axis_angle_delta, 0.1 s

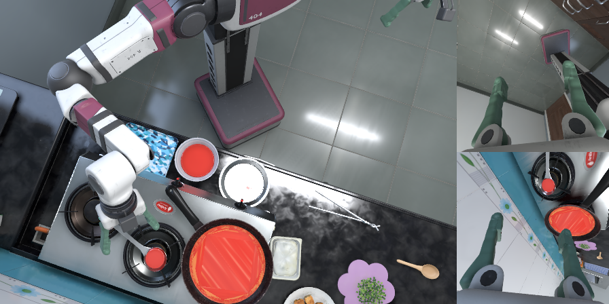R 462 -540 426, 50 -29 -82, -2 94 -34, 100. L 271 287 437, 0 0 -100, 0 -100 0, 100. Camera 498 -311 1201, -14 7 -99, 44 90 0

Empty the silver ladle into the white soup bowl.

right position: 1.0 -3.1 -3.5; rotation: -0.87 -0.49 0.00 9.7
left position: 0.0 0.0 0.0
